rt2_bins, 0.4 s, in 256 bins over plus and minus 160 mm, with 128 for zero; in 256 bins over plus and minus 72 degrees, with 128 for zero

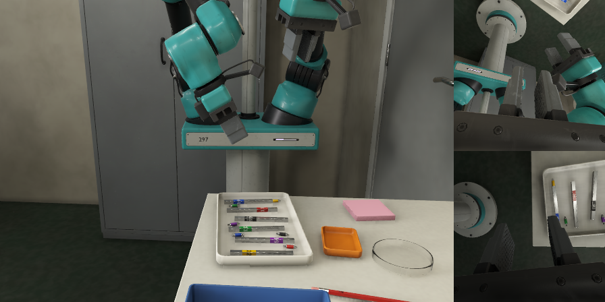R 674 -61 144, -4 49 -87, 100 7 0, 45. L 718 50 309, -30 -16 -94, 34 -94 6, 19. Camera 1480 -79 347, -96 0 -29, 0 100 0

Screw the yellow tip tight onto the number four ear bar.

1 128 128 128 128 128 128 134 128 128 128 128 128 128 205
